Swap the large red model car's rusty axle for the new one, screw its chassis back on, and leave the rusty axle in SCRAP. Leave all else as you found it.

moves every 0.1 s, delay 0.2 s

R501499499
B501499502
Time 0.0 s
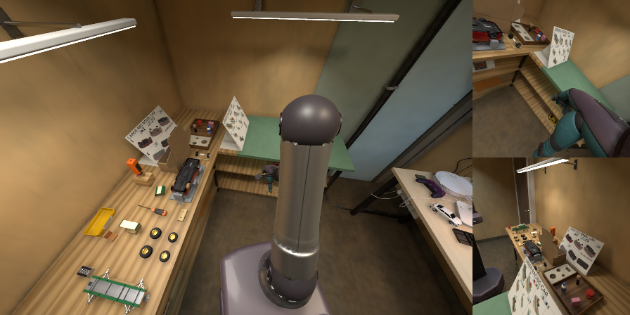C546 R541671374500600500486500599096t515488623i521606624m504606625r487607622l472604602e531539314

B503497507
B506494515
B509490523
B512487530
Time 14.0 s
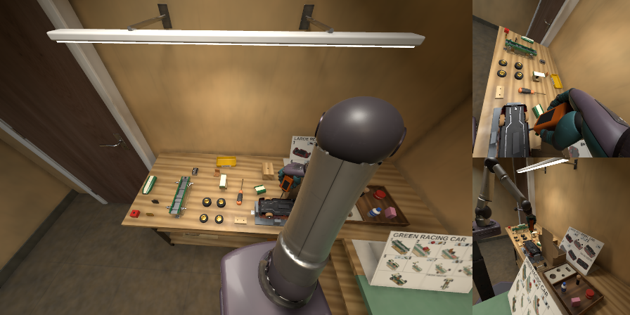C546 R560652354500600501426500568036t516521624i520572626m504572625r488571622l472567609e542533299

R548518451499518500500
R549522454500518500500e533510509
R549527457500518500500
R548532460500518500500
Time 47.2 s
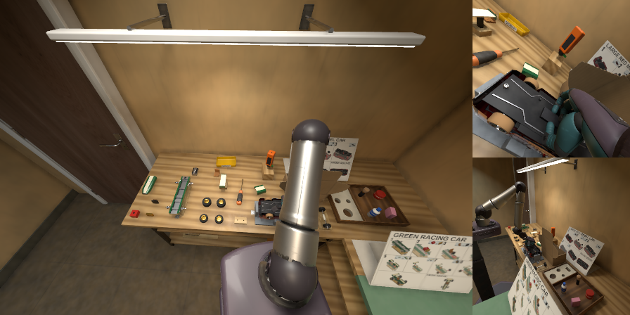C546 R565706352500600500507500600008t518531605i518564607m506544567r490540559l479540554e553570342

Rm500501498r500501499l500501499
hold
R500500500
R500499501r499501499
R500494502
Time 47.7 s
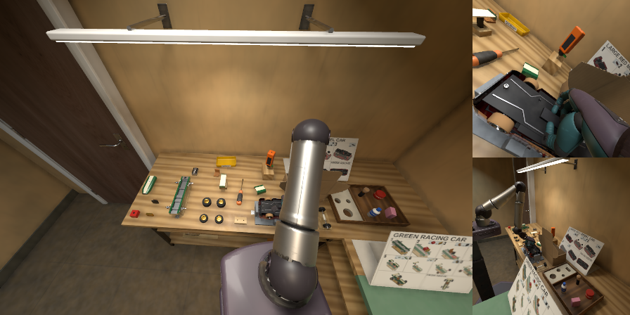C546 R565706352500600500507500600008t518531606i518564608m506545563r490541557l478541551e553570342

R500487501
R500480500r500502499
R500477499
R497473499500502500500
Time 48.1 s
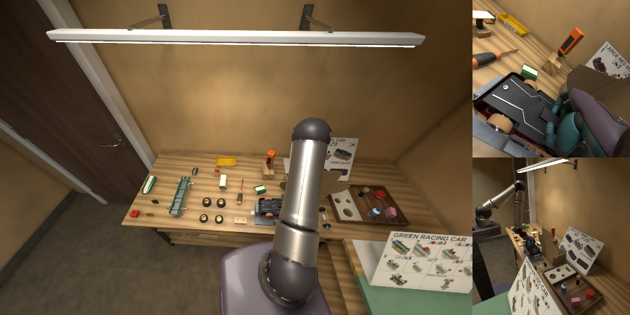C546 R565704352500600500507500600008t518531606i518564608m506545563r490542556l478542551e552568341

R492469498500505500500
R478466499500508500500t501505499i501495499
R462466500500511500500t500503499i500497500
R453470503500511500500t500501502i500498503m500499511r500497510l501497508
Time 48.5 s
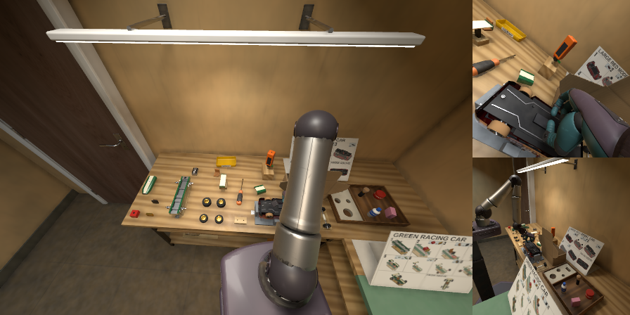C546 R563695352500600500510500600002t518534604i519558605m506545563r490543556l478542551e549559335

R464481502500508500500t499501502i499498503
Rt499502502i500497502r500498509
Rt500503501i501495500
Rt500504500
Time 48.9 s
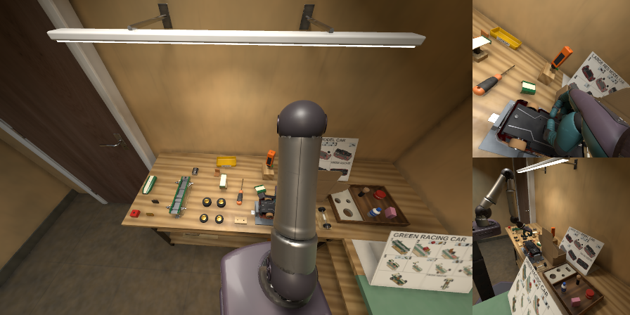C546 R551686354500600500520500598000t518536606i519555608m506543571r490540563l479539557e535548326

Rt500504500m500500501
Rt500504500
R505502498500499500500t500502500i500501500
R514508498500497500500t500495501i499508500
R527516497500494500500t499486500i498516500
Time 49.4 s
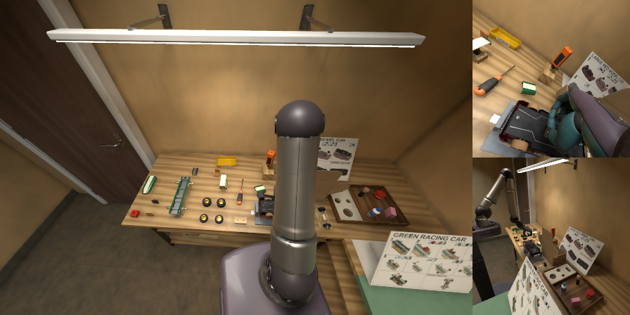C546 R550686353500600500521500598000t517540607i520552608m506544574r490540566l479539559e533548326

R538524497500491500500t499483500i498517499
R540528496500490501500t500486499i498513499
R532530497500491501500
R520527497500493501500t500497499
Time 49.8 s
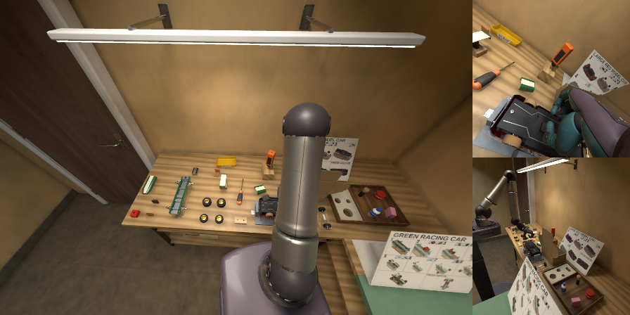C546 R557690353501600500516500599010t517529607i518566608m506543574r490540566l479539559e541552330

R509523498
R503518498
R501515499
R501514499
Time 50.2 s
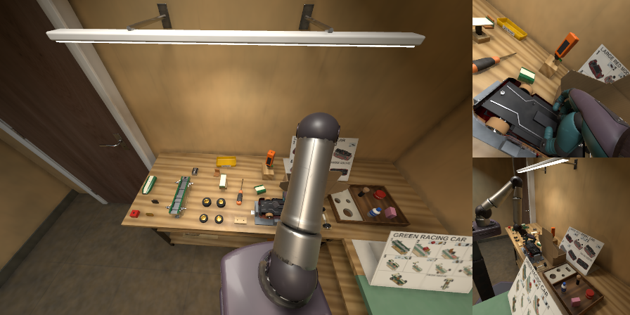C546 R565700352500600500507500600020t517522606i517572608m506543574r490540566l479539559e552562337

R500514499
R500512499
hold
R500503499
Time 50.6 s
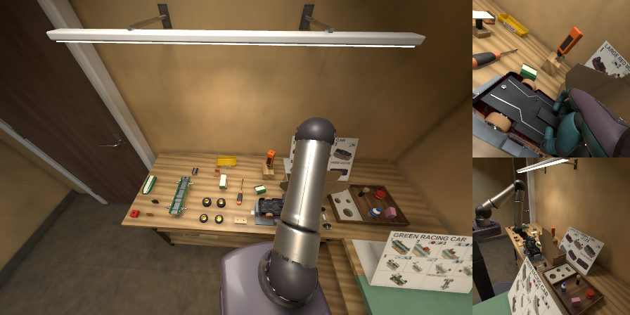C546 R566705352500600500506500600021t517522606i517572608m506543574r490540566l479539559e554568340

hold
hold
Rt500504500i500496501
R500501499t501504500
hold
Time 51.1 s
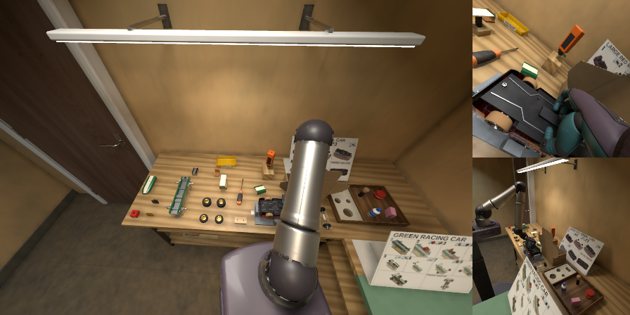C546 R566706352500600500507500600020t516522606i517572607m506543574r490540566l479539559e555570342

Rt501503500i501496501
Ri500496501
Rt500499501
Rt499496501i500496501
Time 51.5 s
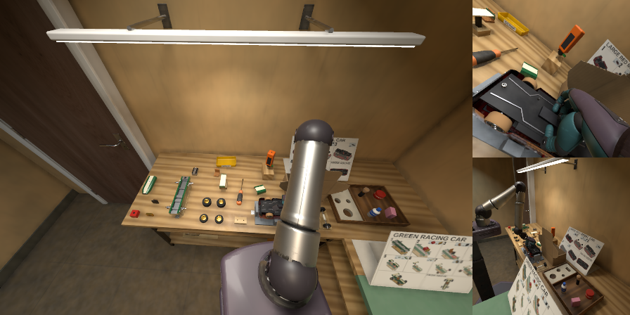C546 R566706353500600500507500600014t517526606i517568607m506543574r490540566l479539559e555570342

Ri500496501
Rt500501500i500499500
R500501498t500505499i500499499m500500498r500500499l500501499
Rt501507498i501497498m500500497r500500497l501500497
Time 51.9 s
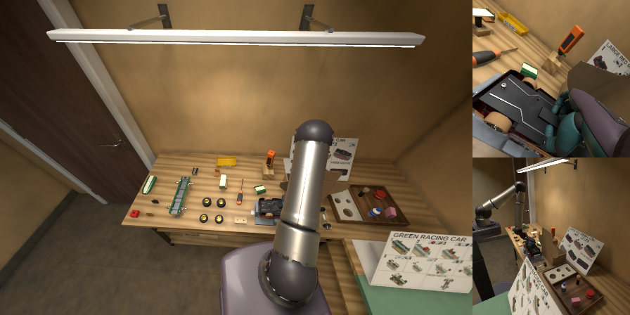C546 R566706353500600500507500600014t517525606i518563607m506543574r490540566l479539559e555570342

Rt501506498i501496498m500500497
Rt501505499i501495499m500500497r500500497l501500497
Rm500500497r500500497l501500497
Ri500494499m500500497
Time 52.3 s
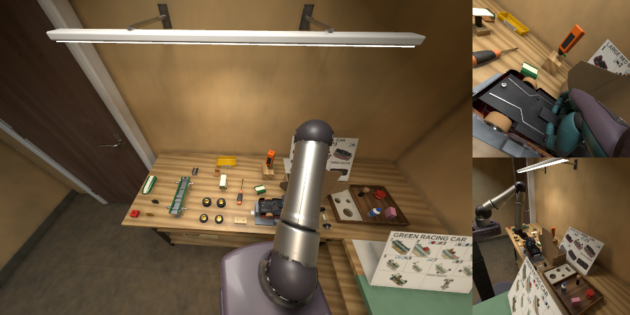C546 R566707352500600500507500600009t517529605i518563606m506544572r490540564l479539558e555570342

Rt500505498m500500497r500500497l500500498
Ri501493498m500500497r500501497l500500498
Rm500500497l500501498
hold
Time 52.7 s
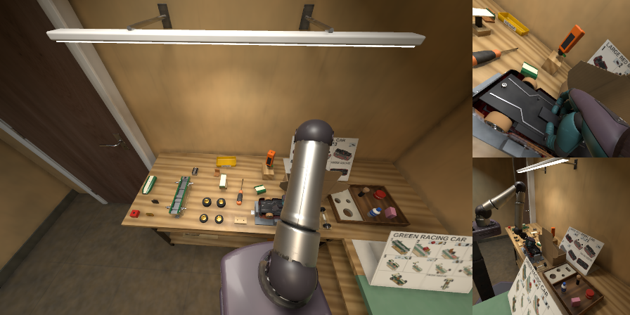C546 R566706352500600500506500600008t517530606i518563607m506544568r490540561l479539554e555570342

Rm500500497r500501498l500501499
hold
hold
R500496499m500501499r499501499l500501499
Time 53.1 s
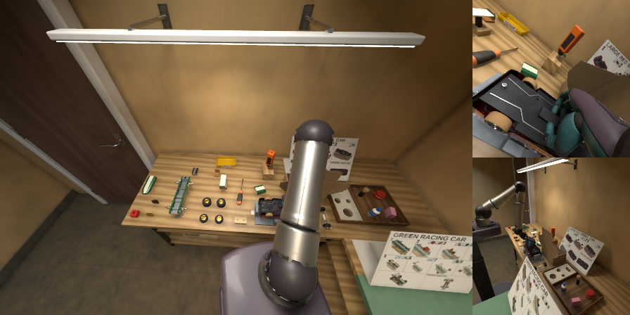C546 R566706353500600500506500600008t517530606i518563607m506544564r490541558l479540552e555570342

R500490499
R500485499
R500483499
R500482500
R500484499t501506498i501494498r500501499l500501500
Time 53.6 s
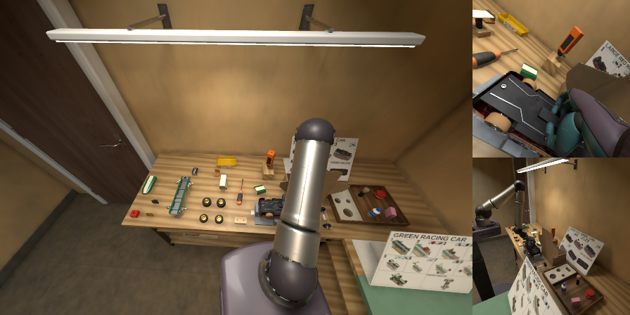C546 R566704352500600500506500600008t517530606i518563608m506545563r490542556l478541551e554568340

R500489499i500497500
Rt500501503i500499503m500499511r500498510l501498509
Rt499501503i500498503
Rt499502502i500497502
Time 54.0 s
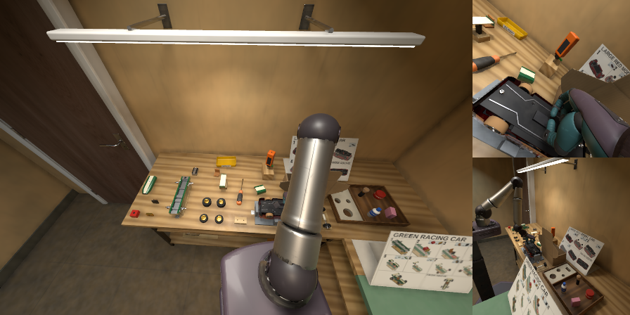C546 R566699353500600500507500600000t518536604i519555605m506545563r490543556l478542551e553562336

Rt500498500i500501500m500500502r500500502l500500502
R500502498t500487500i498517499m500500501
R500505497i498517499
R500507497t499490500i498514500
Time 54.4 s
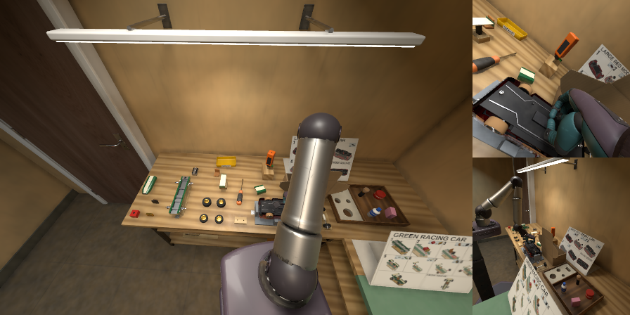C546 R566699352500600500507500600000t517537607i519553608m507543573r490540566l479539560e553562336

R500508498t499495500
R500507499
R500507499
R500507499
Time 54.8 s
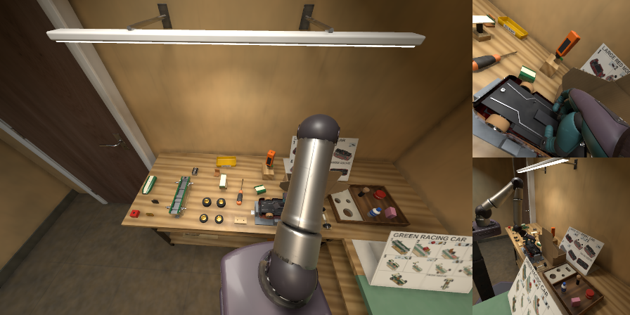C546 R566700352500600500506500600017t517525606i517570608m506543574r490540566l479539560e553564338

R500508499r500500501
R500507499
R500507499
R500507499
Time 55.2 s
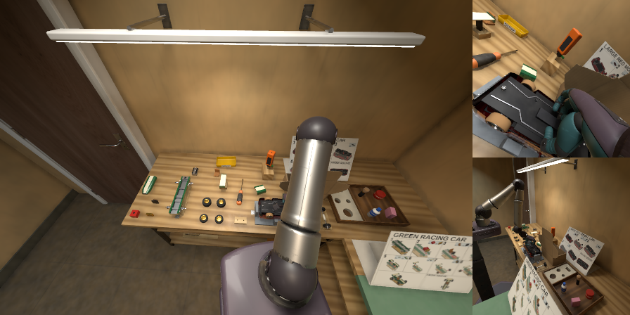C546 R566703352500600500507500600019t517523607i517571608m506543574r490540566l479539560e554567339

R500507499
R500506499
hold
hold
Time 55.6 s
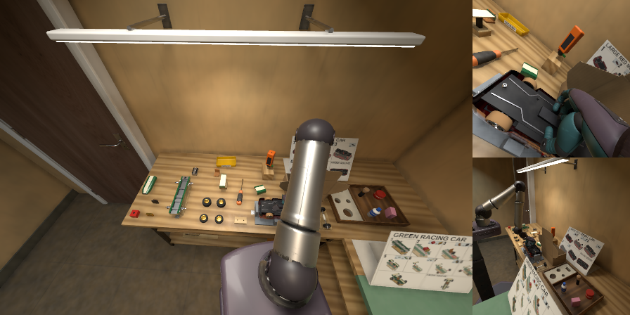C546 R566706352500600500506500600019t517523607i517571608m506543574r490540566l479539560e555569341

hold
Rt501505500i501496501
R500501499
hold
Ri500496501
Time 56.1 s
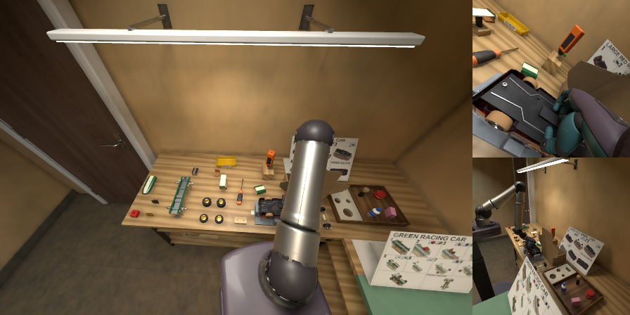C546 R566706352500600500507500600019t517523606i517571607m506543574r490540566l479539560e555570342

R500501499i500496500
Rt500501500i500496500
Rt500503500i500500501
Rt500504500
